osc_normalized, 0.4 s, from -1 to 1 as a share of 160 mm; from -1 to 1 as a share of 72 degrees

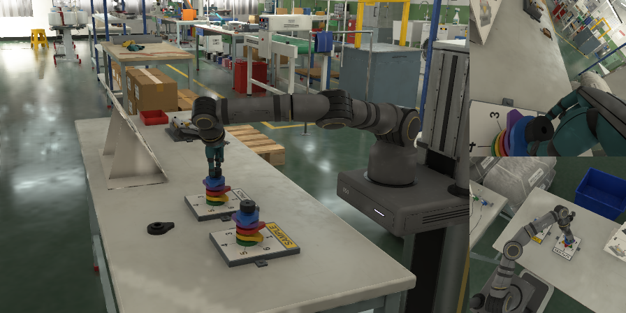R 544 -140 113, 0 0 -100, -62 -78 0, 18, tips 12 18 105, 13 60 105, 6 38 52. Base. Camera 942 1053 585, -34 -88 -32, -93 36 0

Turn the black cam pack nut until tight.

[-0.001, -0.004, -0.003, -0.001, -0.001, 0.501, 0.40, -0.002, -0.051, 0.003, -0.004, 0.048, 0.004, 0.000, 0.000, 0.000, 0.000, 0.000, 0.000]
